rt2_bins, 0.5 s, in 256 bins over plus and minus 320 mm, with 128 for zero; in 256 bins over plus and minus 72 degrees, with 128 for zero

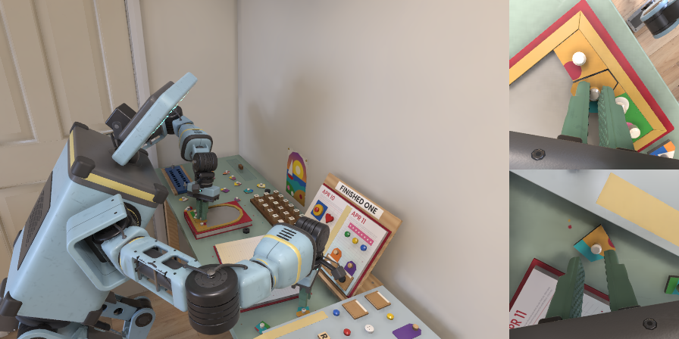R 501 -446 53, 0 0 -100, -78 -63 0, 21. L 380 68 45, -16 -13 -98, -63 77 0, 11. Base. Camera 63 -1037 769, 39 82 -42, 90 -43 1

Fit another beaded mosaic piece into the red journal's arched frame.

0 128 128 127 128 128 128 206 128 128 129 128 128 128 196 128 128 128
